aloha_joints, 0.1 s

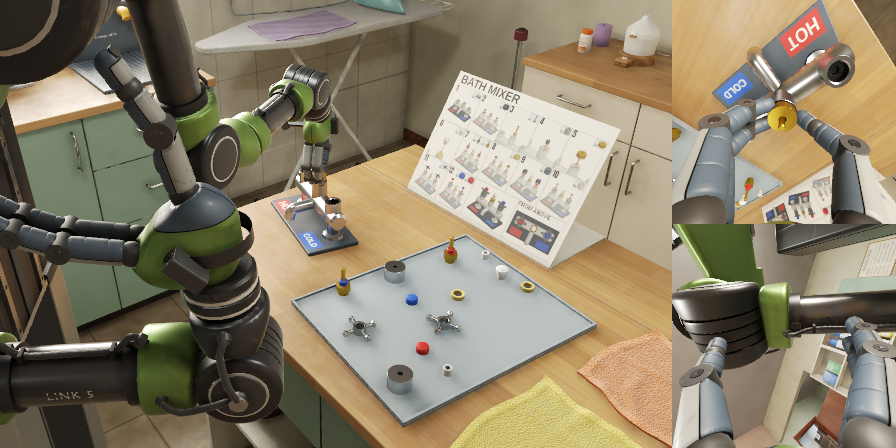R joints 2 -44 135 0 95 0, 76 -218 1464, -72 3 69, -69 2 -72, 126, tips 0 -75 146, 12 74 147, -12 74 147. L joints 58 5 89 -7 -55 -169, 330 638 979, 0 1 -100, 40 92 0, 22, tips 0 20 145, 12 -19 146, -12 -20 146. Torso joints 843. Base. Camera 220 -660 1666, 10 84 -53, 99 -11 0
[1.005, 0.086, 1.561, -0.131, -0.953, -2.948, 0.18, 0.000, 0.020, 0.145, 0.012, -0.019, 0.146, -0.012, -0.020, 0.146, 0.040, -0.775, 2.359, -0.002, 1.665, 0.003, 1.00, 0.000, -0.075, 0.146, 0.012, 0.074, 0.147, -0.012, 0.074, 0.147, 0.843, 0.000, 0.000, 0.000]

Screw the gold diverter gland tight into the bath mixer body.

[1.007, 0.084, 1.566, -0.129, -0.956, -2.939, 0.06, 0.000, 0.003, 0.138, 0.012, -0.007, 0.141, -0.012, -0.007, 0.141, 0.041, -0.776, 2.359, -0.002, 1.665, 0.004, 1.00, 0.000, -0.075, 0.146, 0.012, 0.074, 0.147, -0.012, 0.074, 0.147, 0.843, 0.000, 0.000, 0.000]
